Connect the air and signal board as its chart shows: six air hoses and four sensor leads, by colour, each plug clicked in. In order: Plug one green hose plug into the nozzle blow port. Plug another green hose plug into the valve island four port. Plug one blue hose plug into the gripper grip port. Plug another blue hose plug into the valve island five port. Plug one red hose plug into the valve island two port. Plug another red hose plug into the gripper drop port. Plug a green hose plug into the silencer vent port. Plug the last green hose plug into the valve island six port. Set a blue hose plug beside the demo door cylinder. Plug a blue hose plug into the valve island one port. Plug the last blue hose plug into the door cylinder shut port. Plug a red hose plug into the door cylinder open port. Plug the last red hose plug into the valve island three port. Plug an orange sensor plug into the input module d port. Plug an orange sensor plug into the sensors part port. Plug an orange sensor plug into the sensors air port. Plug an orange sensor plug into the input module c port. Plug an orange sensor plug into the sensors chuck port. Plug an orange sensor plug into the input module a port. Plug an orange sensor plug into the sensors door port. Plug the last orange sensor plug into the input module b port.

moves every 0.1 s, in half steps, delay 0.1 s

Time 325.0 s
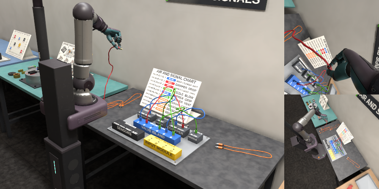C524 R464610687547582466558500581002t516535624i516559625m507545563r490544555l478542551e430546593

hold
hold
hold
hold
R501518496
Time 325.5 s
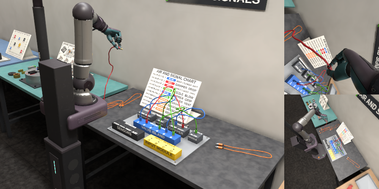C524 R464610687547582466558500581002t516535624i516559625m507545563r490544555l478542551e430546593

R501542496500498500500
R501576496500494500500
R501602496500488500500
R499622494500478500500e531504520
R501632494502468500500t501517494i503484494
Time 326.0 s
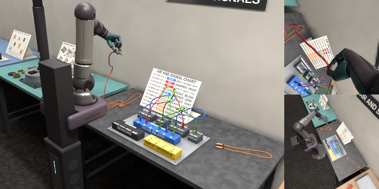C524 R464620687548582468556500583002t516535624i516559625m507545563r490544555l478542551e432546595

R509636491502460502500
R518634487500456502500t501520492i503480492
R534630483500456502500t502524490i504477490
R548626481500456502500t503527488i505474488
R557624477500456502500t503529486i506471486
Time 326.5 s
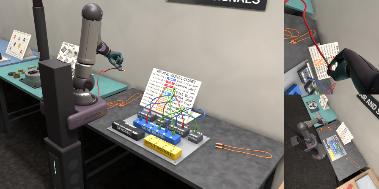C524 R467648686555581481532500595001t515536624i516559625m507545563r490544555l478542551e441548600

R565620476500456502500t504532485i507469484e604536531
R569604473500454502500i506468484e617544512
R573584473502454502500
R577552472502452502500
R577524474501454506500
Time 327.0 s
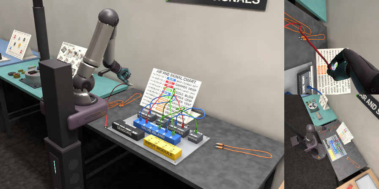C524 R481672682557582499500501600001t515536624i516559625m507545563r490544555l478542551e461555605

R573506477498458514500
R570498479495464523500
R564496482493470531500
R558496485490476538500
R552496486486482541500
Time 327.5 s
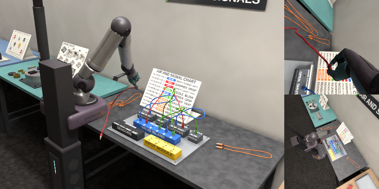C524 R495675679545588513471500596001t515536624i516559625m507545563r490544555l478542551e476562588

R549496489484484543500
R545496491484486543500
R541496492482486543500
R535496493482486541500
R530498495480486540500
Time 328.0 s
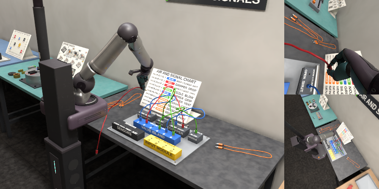C524 R505675676515599507460500592001t515536624i516559625m507545563r490544555l478542551e484568586

R522498497478486540500
R516500500478486540500
R510500500478486540500t504528487i505471486
R506500501476486540500t503520492i503478491
R504500501475486538500t503514495i502485494m500500499
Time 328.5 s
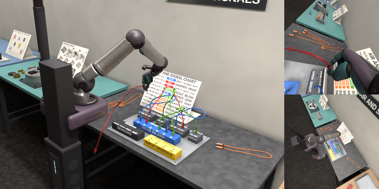C524 R509675675486599492451500587001t515536624i516559625m507545563r490544555l478542551e493578595

R504502501473486538500t503516494i503483494
R502504502473486536500m499500500
R503508504473486536500
R503520504473486536500t502514495i503484494
R503536504473486536500
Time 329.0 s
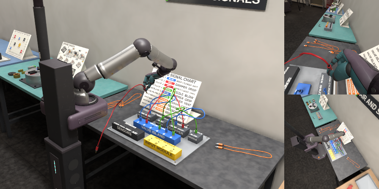C524 R509675675461588472442500581001t516536624i516560626m506545562r490544555l478542551e500591607

R500568502473486533500t502516494i503482493
R498594502476488528500t502514495i502484494
R498612500483492519500
R498612500
R498600498
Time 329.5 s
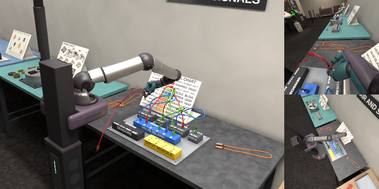C524 R509689676446571454435500576002t516536624i516560626m506545562r490544555l478542551e505615621

R497584496t502516495i503483494
R498564498t502515495i503485494
R498544498
R498526498
hold
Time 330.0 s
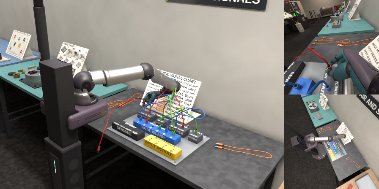C524 R509707675445569453434500576002t516536624i517560625m506545562r490544555l478542551e506629625

hold
hold
hold
hold
hold
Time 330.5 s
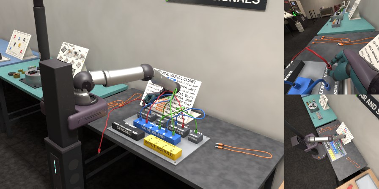C524 R509708675446569453435500576002t516536624i517560625m506545562r490544555l478542551e506630625

R496498501
hold
hold
hold
hold
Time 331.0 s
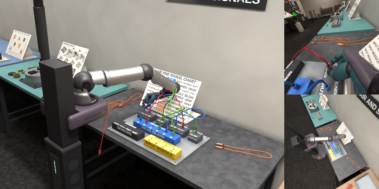C524 R509708676446569453435500576002t516536624i517560625m506545562r490544555l478542551e506630625

hold
hold
hold
hold
hold
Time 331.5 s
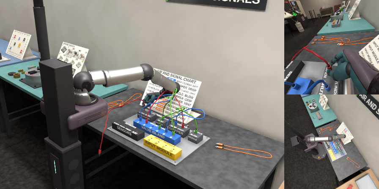C524 R509708676446569453435500576002t516536624i517560625m506545562r490544555l478542551e506630625

hold
hold
hold
R498502498
R497506496
R497508496
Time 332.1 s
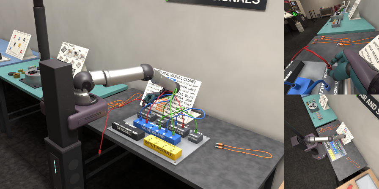C524 R509708676446569453435500576002t516536624i517560625m506545562r490544555l478542551e506630625

R498510498
R498510498
R498512498
Rt503515495i501485495
hold
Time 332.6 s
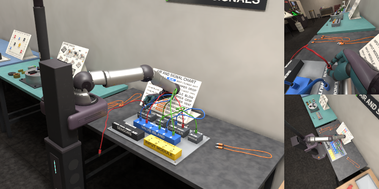C524 R508711676446569453435500576002t516535624i517560625m506545562r490544555l478542551e505632625

Rt503517494i502483494
Rt502520492i503480492
Rt503523491i504477490
Rt503526489i505474488
Rt503528487i505471486
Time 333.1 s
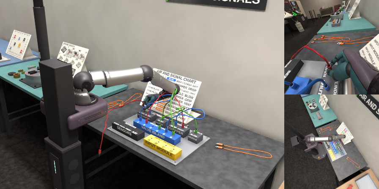C524 R508711676446569453434500576001t517536624i517560625m506545562r490544555l478542551e505632625

Rt502526489i503473488
Rt503528487i505471486
R500500498t503532484i505467483
R502502498i506467483
R504506497
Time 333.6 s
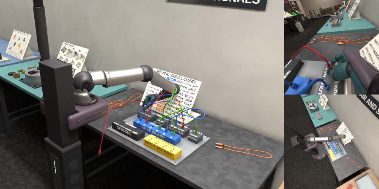C524 R508711676445569453435500576001t517537624i516560625m506545562r490544555l478542551e505632625

R504512497
R503516495
R503520493
R503520493
R503524491
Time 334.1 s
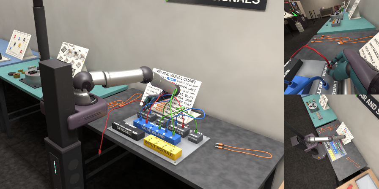C524 R509712676445569453434499576000t518537624i516560625m506545562r490544555l478542551e505635626

R505524491
R504526489
hold
R502520490
R501512492
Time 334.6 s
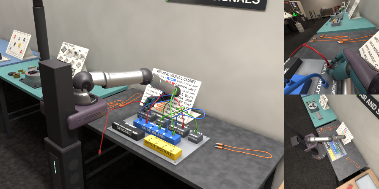C524 R509715676445569453434499576000t521538623i516560625m506545562r490544555l478542551e505637627

R501506492
R499502494
hold
hold
hold
R499498496
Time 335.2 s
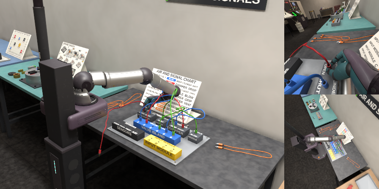C524 R509714676445569453434499576000t520538623i516560625m506545562r490544555l478542551e505636626

R499494496
R499492496
hold
hold
hold
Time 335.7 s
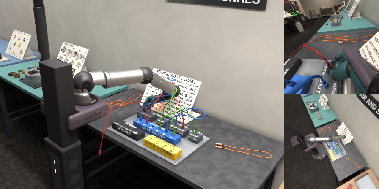C524 R509714676445569453435500576000t518538623i515561626m506545562r490544555l478542551e505635626

R498498498500500500500
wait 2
R500498498
R498498498
hold
Rt503531484
